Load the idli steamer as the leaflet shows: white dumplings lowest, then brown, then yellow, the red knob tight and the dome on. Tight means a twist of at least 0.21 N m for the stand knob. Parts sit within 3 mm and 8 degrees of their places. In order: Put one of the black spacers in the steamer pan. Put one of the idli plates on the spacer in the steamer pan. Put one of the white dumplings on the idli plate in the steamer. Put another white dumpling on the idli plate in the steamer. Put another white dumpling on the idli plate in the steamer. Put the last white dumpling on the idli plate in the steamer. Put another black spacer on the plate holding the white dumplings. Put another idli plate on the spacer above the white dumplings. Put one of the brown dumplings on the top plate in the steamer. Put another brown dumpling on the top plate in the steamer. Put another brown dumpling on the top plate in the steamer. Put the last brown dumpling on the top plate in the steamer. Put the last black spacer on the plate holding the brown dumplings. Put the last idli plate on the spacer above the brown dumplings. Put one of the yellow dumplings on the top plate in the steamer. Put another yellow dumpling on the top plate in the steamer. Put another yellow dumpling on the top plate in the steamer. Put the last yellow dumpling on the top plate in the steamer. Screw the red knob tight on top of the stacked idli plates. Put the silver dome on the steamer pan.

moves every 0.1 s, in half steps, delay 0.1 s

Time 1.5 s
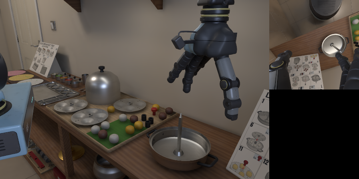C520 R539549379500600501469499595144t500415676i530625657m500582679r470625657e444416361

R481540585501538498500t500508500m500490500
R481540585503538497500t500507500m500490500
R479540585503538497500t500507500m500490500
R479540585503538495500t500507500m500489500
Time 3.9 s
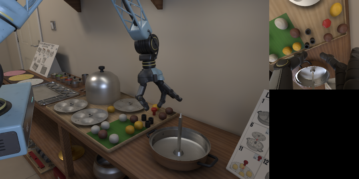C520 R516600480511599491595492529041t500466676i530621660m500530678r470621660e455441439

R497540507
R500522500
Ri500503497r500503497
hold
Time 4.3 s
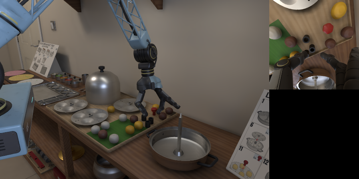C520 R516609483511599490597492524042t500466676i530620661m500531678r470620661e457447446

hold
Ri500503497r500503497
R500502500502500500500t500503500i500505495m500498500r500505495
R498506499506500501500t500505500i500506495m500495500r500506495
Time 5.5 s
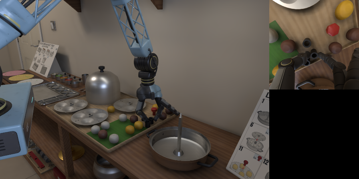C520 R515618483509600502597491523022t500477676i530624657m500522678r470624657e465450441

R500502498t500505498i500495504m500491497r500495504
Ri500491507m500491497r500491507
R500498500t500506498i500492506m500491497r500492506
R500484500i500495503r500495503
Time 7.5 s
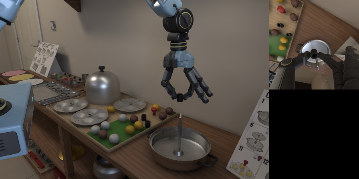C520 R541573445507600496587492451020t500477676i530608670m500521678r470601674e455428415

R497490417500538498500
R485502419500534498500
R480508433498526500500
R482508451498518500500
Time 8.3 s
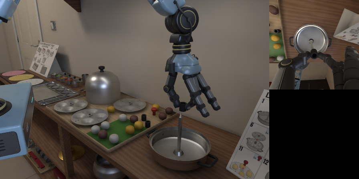C520 R537573425506600494570491429020t500477676i530608670m500521678r470601674e452424410

hold
hold
R497502503t500512496i500502498m500482493r500509494
R493506506t500519492i500503498m500470486r500510494
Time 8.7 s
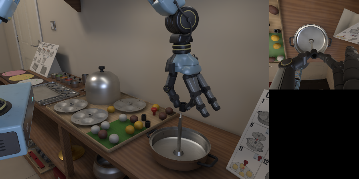C520 R537574425506600494569491429020t500478676i530608670m500520678r470601674e452424410

R491518506t500520492i500502499m500470486r500508495
R495532503t500514495i500501499m500479492r500503498
R498542500t500512496m500481493
R501538498i500498501
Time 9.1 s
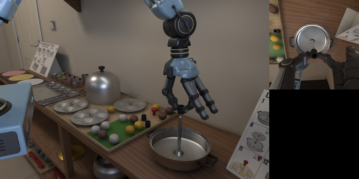C520 R536578426506600494569491429018t500478675i530608670m500520677r470607671e453425412

R500524498i500496502
Ri500495503
Rt500514495i500495503m500477491
R500500502t500516493i500496502m500474488
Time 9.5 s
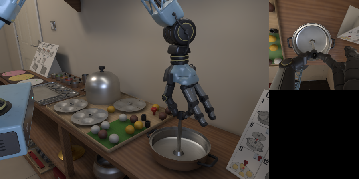C520 R536582426506600493569491429018t500479675i530604673m500520677r470605672e456428413

Rt500519492m500471486
Rt500520492i500496502m500469486r500505496
Ri500499500
Rt500519492i500486506r500501499
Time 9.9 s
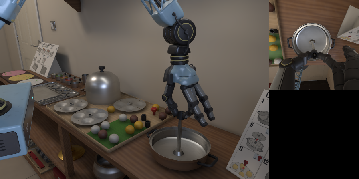C520 R536582426506600493569491429017t500479675i530599675m500519677r470605672e456428413

Ri500485506r500486508
Ri500485506r500486507
Ri500485505r500486507
Ri500485504
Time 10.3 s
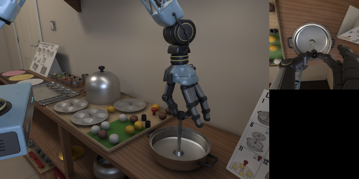C520 R536582426506600493569491429017t500479675i530583681m500520677r470588681e456428413

Ri500485504r500498501
Ri500485503r500496501
Ri500486502
hold
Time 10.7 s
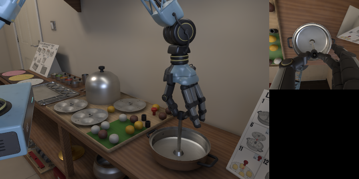C520 R536582426506600493569491429017t500479675i530562686m500520677r470578685e456428413

hold
Ri500506498r500506498
Ri500494500
Ri500493500
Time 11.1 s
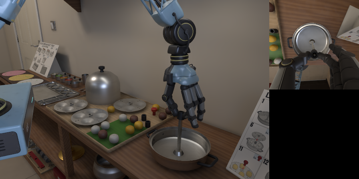C520 R536582426506600493569491429017t500479675i530560686m500520677r470575686e456428413

Ri500491500r500506498
Ri500494499r500506498
Ri500495499
Ri500495499r500502499
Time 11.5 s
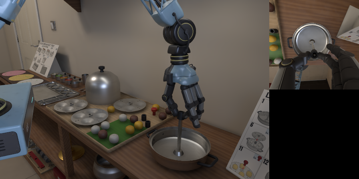C520 R536582426506600493569491429017t500479675i530549685m500520677r470582684e456428413

Ri500495499
hold
hold
Ri500495499r500506498
hold
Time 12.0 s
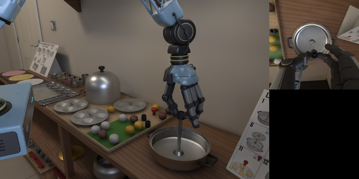C520 R536582426506600493569491429017t500479675i530545684m500520677r470578685e456428413

Ri500496498r500505498
Ri500497498r500501499
Ri500497498r500501500
Ri500496498r500504498
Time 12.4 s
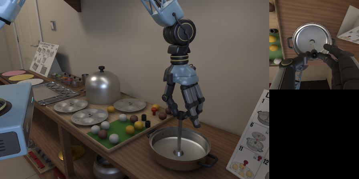C520 R536582426506600493569491429017t500479675i530538682m500520677r470579685e456428413

Ri500495498
Ri500495498
hold
hold
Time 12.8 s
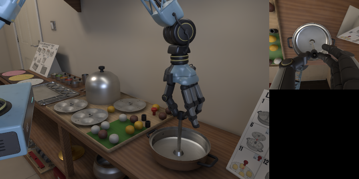C520 R536582426506600493569491429017t500479675i530532679m500520677r470578685e456428413

Ri500498499r500506498
hold
Rr500506498
Rr500501499
hold
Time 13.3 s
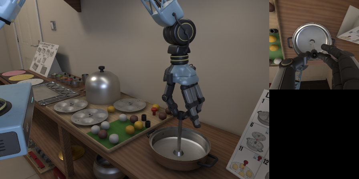C520 R536582426506600493569491429017t500479675i530531678m500520677r470583683e456428413

Rr500502499
Rr500506498
Rr500506498
hold
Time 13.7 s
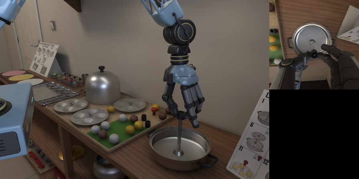C520 R536582426506600493569491429017t500479675i530531678m500520677r470579685e456428413

hold
Rr500506498
hold
Rr500499500
Rr500498501
Rr500499500
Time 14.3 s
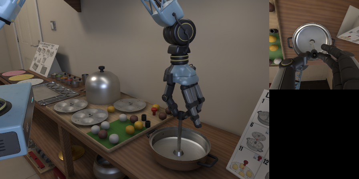C520 R536582426506600493569491429017t500479675i530531678m500520677r470584683e456428413

Rr500503499
hold
hold
hold
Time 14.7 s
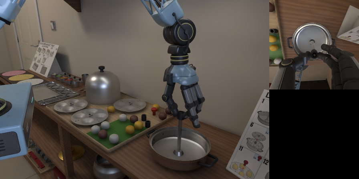C520 R536582426506600493569491429017t500479675i530531678m500520677r470582684e456428413

Rr500506497
hold
Rr500499500
Rr500502499
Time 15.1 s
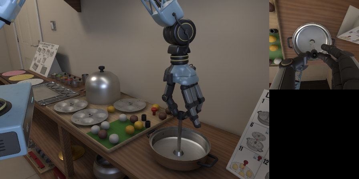C520 R536582426506600493569491429017t500479675i530531678m500520677r470581684e456428413

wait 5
Rr500506498
hold
Rr500504499
Rr500501500
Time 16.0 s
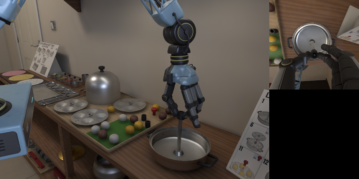C520 R536582426506600493569491429017t500479675i530531678m500520677r470582684e456428413

Rr500498501
Rr500496501
Rr500499500
Rr500498501
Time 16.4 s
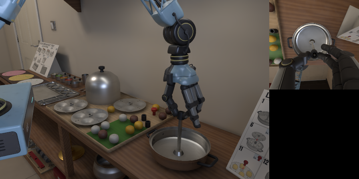C520 R536582426506600493569491429017t500479675i530531678m500520677r470581684e456428413

hold
hold
Rr500506497
Rr500506498
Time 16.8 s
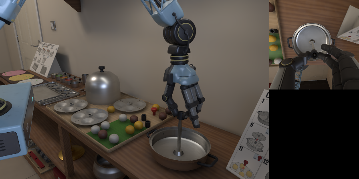C520 R536582426506600493569491429017t500479675i530531678m500520677r470580685e456428413

Rr500497501
Rr500491503
Rr500493502
Rr500497501
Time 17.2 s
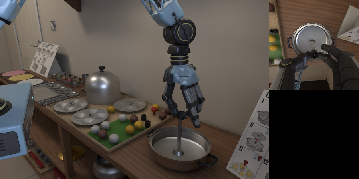C520 R536582426506600493569491429017t500479675i530531678m500520677r470579685e456428413

Rr500497501
Rr500496501
hold
hold
R501504504
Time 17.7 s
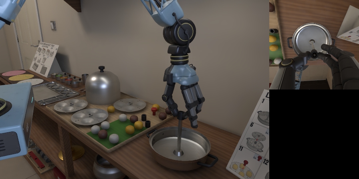C520 R536582426506600493569491429017t500479675i530531678m500520677r470572686e456428413

R501510504
R501528504497500503500
R503548505492500508500
R506564507485500516500
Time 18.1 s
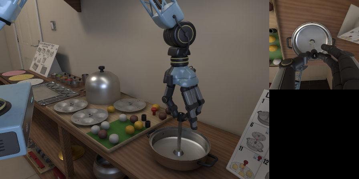C520 R536585426505600492569491429017t500480675i530531678m500520677r470572686e457429414

R506568507478500522500
R505564505473500527500
R505564505471500527500
R508564506473500527500
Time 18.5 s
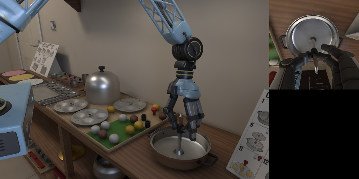C520 R536600426487596475571491430016t500480675i530531678m500519677r470572686e471446429

R506564507473500527500
R505562505477500524500
R505560505480500519500
R503544503488500511500
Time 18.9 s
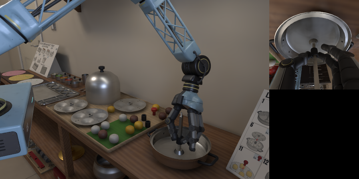C520 R537611427473589462572492431016t500480675i530531678m500519677r470572686e479461437

R500526502
R500510500
hold
hold
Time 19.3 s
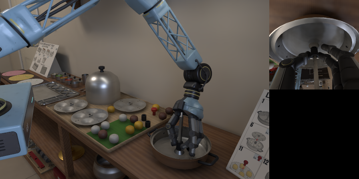C520 R537615427470586459572492431015t500480675i530531678m500519677r470572686e483469440

Rt500487500m500506499r500498500
Rt500488499
Rr500498500
Rt500486500m500508500r500497500
Rt500490501m500510501r500496500
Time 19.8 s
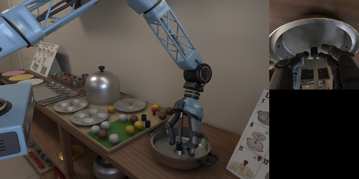C520 R537616427470586459572492431032t500469674i530531678m500524676r470569686e483469440

Rt500494501m500511501r500496500
Rt500498501m500510501r500495500
Rr500495500
Rt500500501r500494500
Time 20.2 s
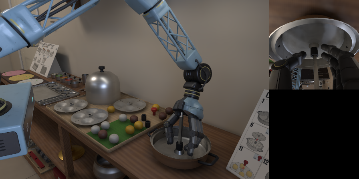C520 R537615427470586459572492431050t500462675i530531678m500535677r470564687e483469440

Rr500494500
Rr500495500
Rr500495500
Rr500495499
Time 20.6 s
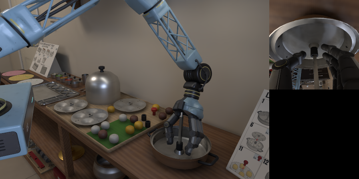C520 R537615427470586459572492431054t500461676i530531678m500538678r470557687e483469440

R500494500r500496499
R500482500r500496499
R500460500502500500500r500495499
R500436498503500497500r500495499
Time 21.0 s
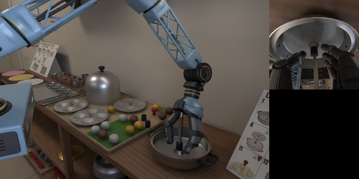C520 R537614427470586459572492431054t500461676i530531678m500538678r470551686e482468440

R499422496510500491500r500495499
R497420497519502485500r500495499
R497422495526502481500r500495499
R496424493530502479500r500496498
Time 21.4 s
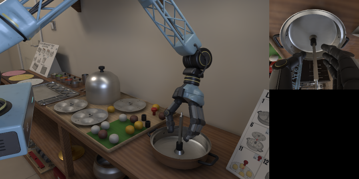C520 R537600427475590465572493431054t500461676i530531678m500538678r470545684e475455434

R496426493532502478500r500496498
R495426495532502478500r500496498
R496432493528502481500r500495498
R497440495525502484500r500495498
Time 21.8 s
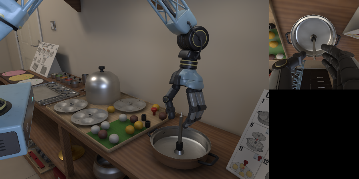C520 R537586426490598485570497429054t500461676i530531678m500538678r470539682e464436419

R498454499520500487500r500495498
R500470498512500491500r500495498
R500484498507500494500r500496498
hold
